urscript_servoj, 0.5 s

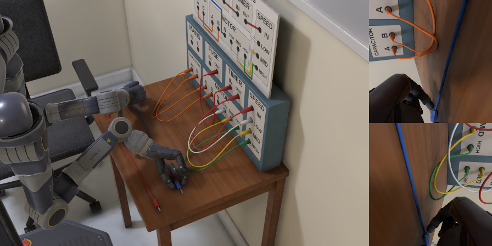R joints -72 8 47 97 -61 -80 5, 454 -208 12, 1 -77 -64, 100 1 0, 11, tips 14 29 125, 15 65 125, 6 44 74, -10 40 66, -21 39 59. L joints -34 6 7 98 -56 -81 6, 460 226 11, 0 77 -64, -100 0 -1, 11, tips 14 -28 124, 15 -66 125, 6 -43 74, -10 -41 66, -21 -39 59. Torso joints 527. Base. Camera 137 -1064 1120, 27 67 -69, 91 -41 -3
servoj([-1.2577, 0.1460, 0.8127, 1.7012, -1.0642, -1.3889, 0.0788]) # right
rq_move(226) # right
set_thumb([0.014, 0.029, 0.125]) # right
set_index([0.015, 0.065, 0.125]) # right
set_middle([0.006, 0.044, 0.074]) # right
set_ring([-0.010, 0.040, 0.066]) # right
set_little([-0.021, 0.039, 0.059]) # right
servoj([-0.5850, 0.0993, 0.1289, 1.7038, -0.9852, -1.4180, 0.1006]) # left
rq_move(225) # left
set_thumb([0.014, -0.028, 0.124]) # left
set_index([0.015, -0.066, 0.125]) # left
set_middle([0.006, -0.043, 0.074]) # left
set_ring([-0.010, -0.041, 0.066]) # left
set_little([-0.021, -0.039, 0.059]) # left
set_torso([0.527])
set_base([0.000, 0.000, 0.0000])

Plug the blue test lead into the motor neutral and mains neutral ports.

servoj([-1.2548, 0.1479, 0.8141, 1.7045, -1.0589, -1.3904, 0.0717]) # right
rq_move(255) # right
set_thumb([0.015, 0.039, 0.125]) # right
set_index([0.016, 0.056, 0.126]) # right
set_ring([-0.010, 0.040, 0.065]) # right
servoj([-0.5842, 0.1005, 0.1296, 1.7068, -0.9797, -1.4218, 0.0938]) # left
rq_move(254) # left
set_thumb([0.015, -0.035, 0.124]) # left
set_index([0.016, -0.057, 0.125]) # left
set_base([0.000, 0.000, -0.0002])
